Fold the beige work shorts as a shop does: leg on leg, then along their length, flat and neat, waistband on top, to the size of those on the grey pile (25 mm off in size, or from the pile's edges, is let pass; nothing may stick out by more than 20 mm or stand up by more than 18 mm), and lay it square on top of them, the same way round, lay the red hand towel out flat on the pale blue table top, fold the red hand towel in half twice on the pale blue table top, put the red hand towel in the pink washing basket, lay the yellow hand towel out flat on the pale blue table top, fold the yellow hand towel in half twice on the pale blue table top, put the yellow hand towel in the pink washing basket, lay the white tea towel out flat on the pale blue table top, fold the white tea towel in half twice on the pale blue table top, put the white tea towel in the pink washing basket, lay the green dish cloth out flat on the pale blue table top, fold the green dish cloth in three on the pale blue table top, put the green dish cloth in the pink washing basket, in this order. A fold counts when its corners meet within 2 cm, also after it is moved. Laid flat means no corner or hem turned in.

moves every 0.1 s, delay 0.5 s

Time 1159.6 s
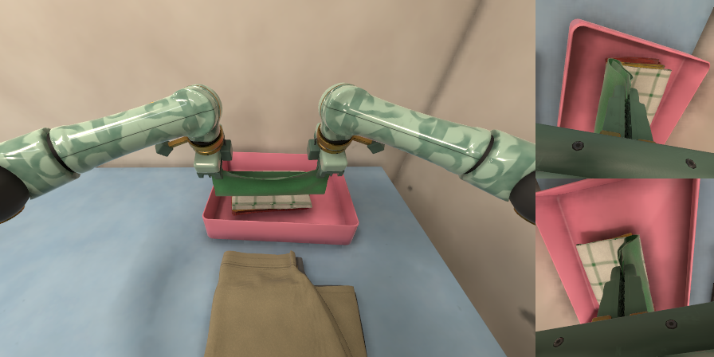C540 R531591361500595532501532405003e588548299 L469594359500595531499468595003e411548299 E500540

R501503501 L499504502
R501500500
L499499499500500500500
hold
hold
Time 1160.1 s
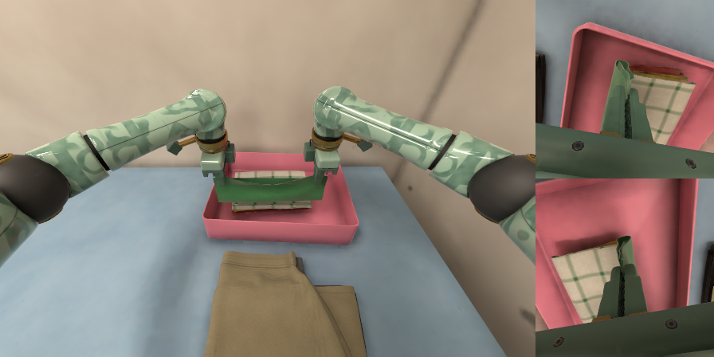C540 R531599364500599513502513401003e578550302 L469601363500599513499487599003e420550302 E500540

hold
hold
hold
hold
hold
R501501501499500500500 L500501501
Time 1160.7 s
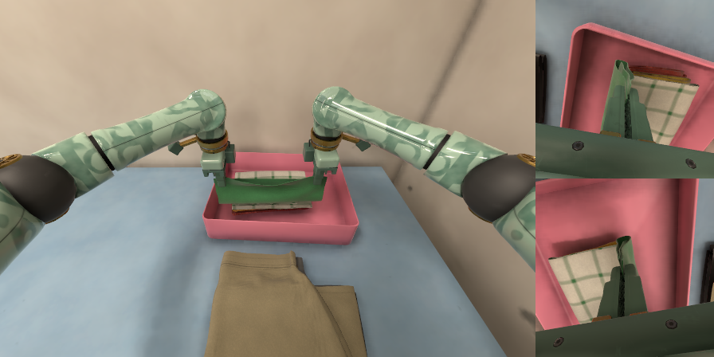C540 R531599364500599512502512401003e577550302 L469602363500599512499488599003e420550302 E500540

R501504502 L500503502499500500500
R501507504498501500500 L500505504498500501500
R501509506498501499500 L500507506498500501500
R501509507498500499500 L499508508498500500500
R501509508498500500500 L499508508498500500500
R500508508 L499508508
R501507509499500500500 L499508509
R501506510500500499500 L500507510
R500506510502500499500 L499506511502499500500
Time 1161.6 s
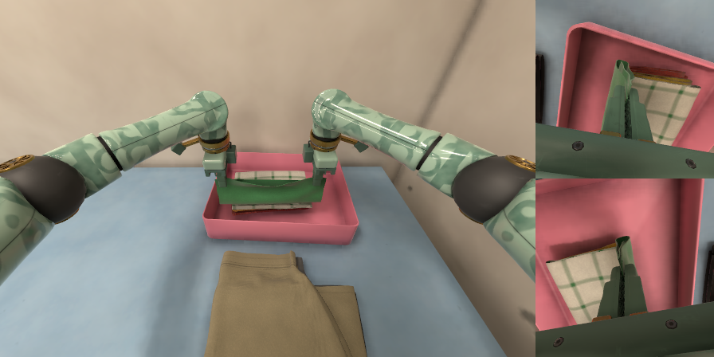C540 R531603367500600509501509400003e572552303 L469605365500600509499491600003e425552303 E500540

R500506511503500500500 L499506511
R501506511503500500500 L499506511503500500500
R501507511503500500500 L499507511504500501500
R501507510504500499500 L499507511504500501500
R501508510504500499500 L499508510504500501500
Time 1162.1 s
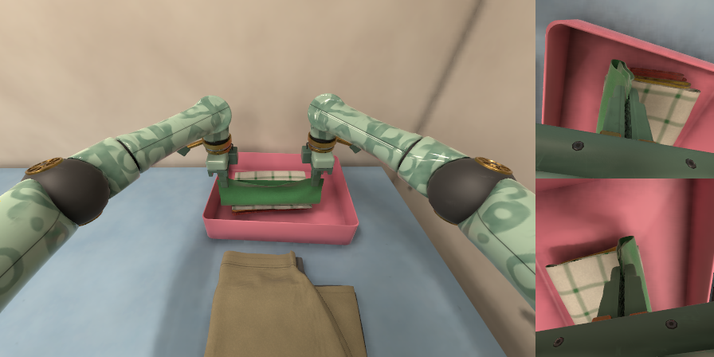C540 R531607372500600507501507400003e565553304 L469609370500600508499492600003e433553303 E500540

R501508510504500500500 L499508510504500500500
R501508510505500500500 L499508510505500500500
R501508510506500500500 L499508511505500500500
R501509510506500500500 L499509510506500501500
R501509510506500500500 L499508510506500501500
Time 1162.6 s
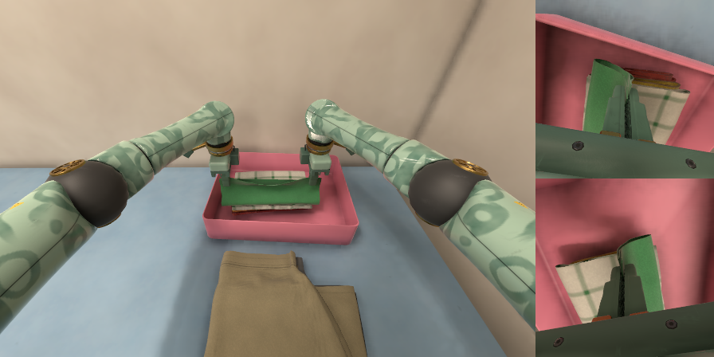C540 R531611377500599512501512401003e560554304 L469613376500599513498487599003e438554304 E500540

R501507508505500499500 L499507508505500500500
R501505505503500499500 L499506505504499500500
R500503502502500500500
L498500501
hold
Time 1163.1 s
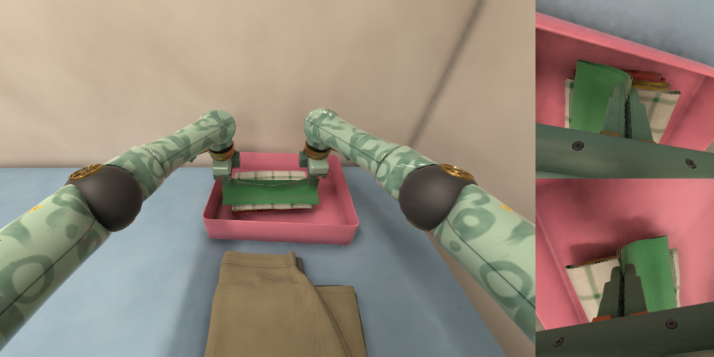C540 R531616383499598521501521402003e556556303 L469618382499598522499478598003e442556303 E500540

hold
hold
R500498502501500499500 L501499501501500500500
R499498503502501499500 L502499503502500501500
R499498502 L501499502502500501500
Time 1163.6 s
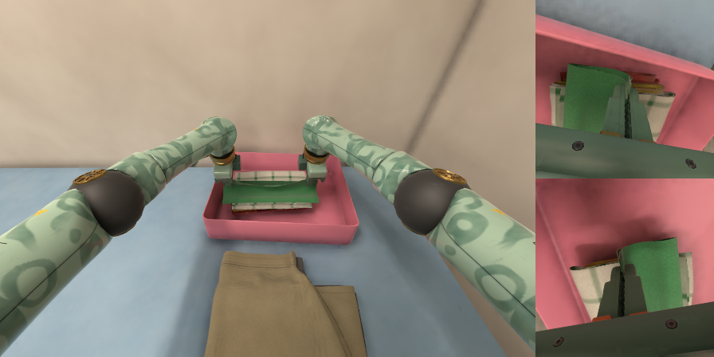C540 R531618385499597525501525403003e556557303 L469620384500597526498474597003e443557303 E500540

R499498501501500500500
hold
hold
R500500499
R500500499501500500510 L500499500500500500510
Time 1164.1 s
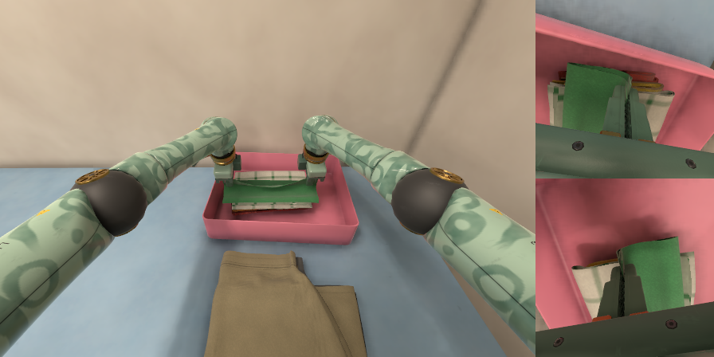C540 R531618386501596527501527404003e555557303 L470620385499596527499473596003e444557303 E500540

R500499500502500500508 L500498501501500499507
R499498502503500501509 L501497502503500499508
R499498503503500501500 L501497503504500500500
R499498503503499500510 L501497504504500500521
R500498504504499500500 L500497504503500500500
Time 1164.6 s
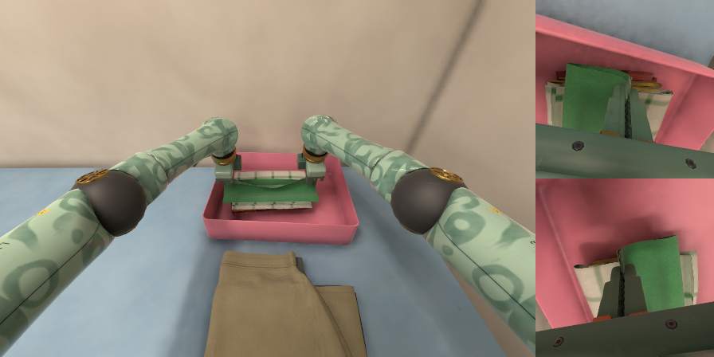C540 R531618386500596527501527404003e556557303 L470620385499596528499472596006e443557303 E500540

R500498504504500500511 L500497504504500500511
R500497504504500501500 L500497505504500500500
R499496504504500501511 L500497505504500500510
R500497505505500500500 L500497505504500500500
R500497506505500500500 L500497505505500500500
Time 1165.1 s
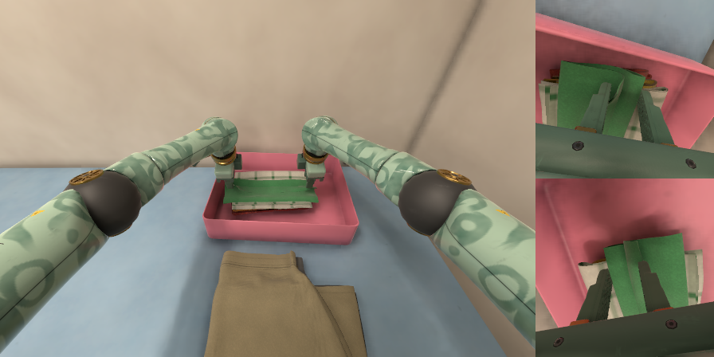C540 R530617388500595532502532405032e559558303 L470619386500595532498468595033e440558303 E500540

R500497504 L500497503
L499498501
L500499500
hold
hold
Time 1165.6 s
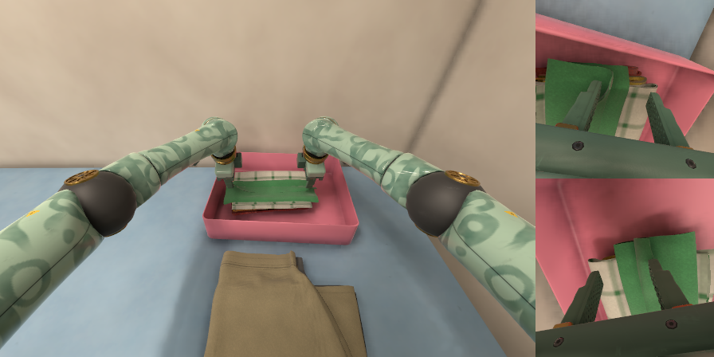C540 R531616390499592540501540408054e561558303 L470618389500592539499461592054e438558303 E500540

hold
hold
R500497499
R500495499500500500497 L500499500500500500497
R500493498 L500499501
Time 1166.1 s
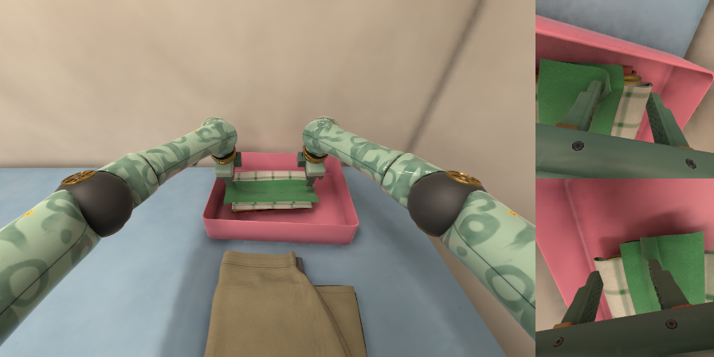C540 R531616391499591541501541409054e561558303 L470618390500591541498459591054e438558303 E500540

R500491497
R500491497500500499497 L500500502501500501500
R500492496500500499493 L501500503501501501494
R500492494 L503499503502501500500
R501492493500500500497 L504499504503500500496
R501494492 L504499505504500500500
R500495492500500500497 L505499505504500500497
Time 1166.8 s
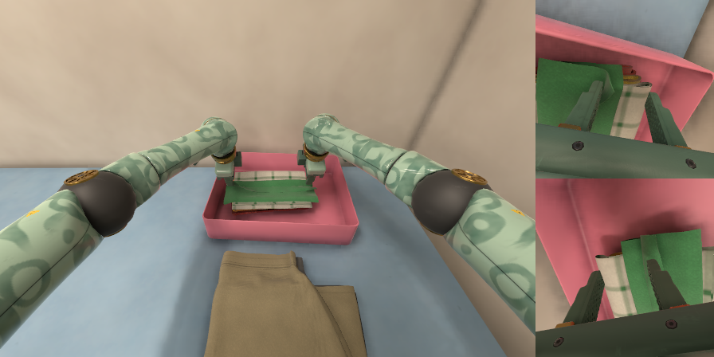C540 R530613390499591541501541409051e563557303 L470618390500591541498459591051e439558303 E500540

R500496492 L505500506504500500500
R499496492e509496499 L506500506504500500500
R500498493 L506499505503500500500
R500498495 L503499504502499500500
L502499502
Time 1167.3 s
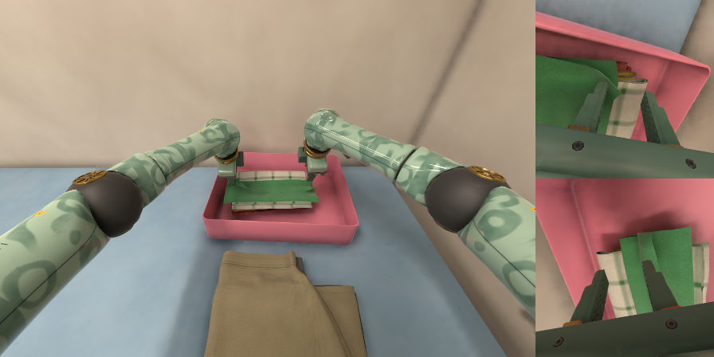C540 R531609387500591541502541409038e569556303 L472617393500589545499455589038e442558303 E500540

R500499499500500500497 L500499501501500500500
R500499499500500500497
hold
hold
hold
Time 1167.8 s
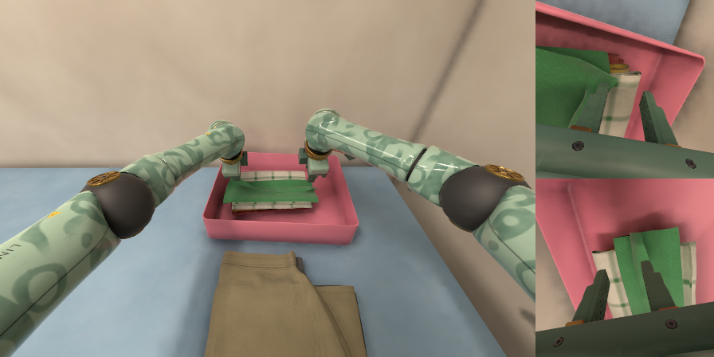C540 R530608384500591541502541409038e572555303 L474618396499587550499450587038e447558302 E500540

hold
R502502498500500502500 L500497499
R504505497499500505500 L500495499
R506509495498500508500 L500493498499500500500
R506511494498500510500 L500491497
R506512495498500510500 L500491496498500500500
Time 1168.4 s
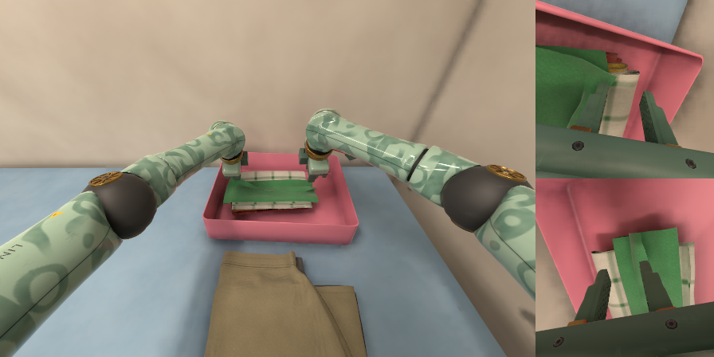C540 R530608384500591541502541409035e573555302 L474618396500587550499450586038e447558302 E500540

R505511497498500510500 L501492495
R505512498497500510500 L503493493497500500500
R504512498498500509500 L504493490496500500500
R503511498498499509500 L508494486496500500500
R503510498498499508500 L509495484496500500500
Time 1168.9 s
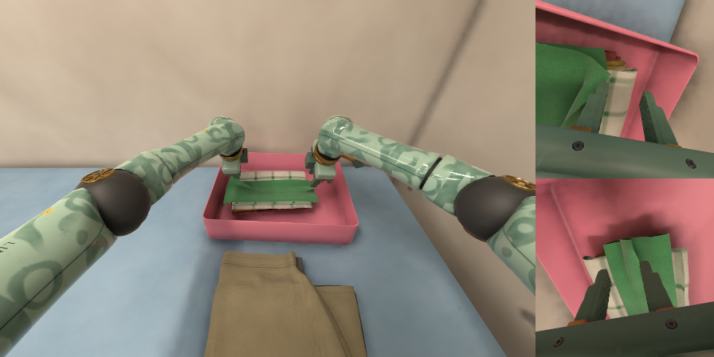C540 R533613382487591538496538408035e580559300 L474614395500587549499451587038e444557303 E500540

R502508499499500507500 L508496486496500500500
R502506500499500505500 L506497489497500500500e497495501
L504498494e498495501
R499499499500500501500
R499499499
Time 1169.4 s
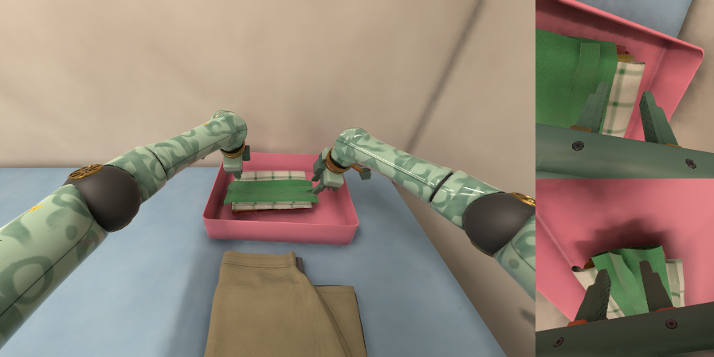C540 R535619381471589534491533406035e583564298 L478611389500590543499457590038e441555303 E500540

L500499499
hold
hold
hold
L497500497499500499500
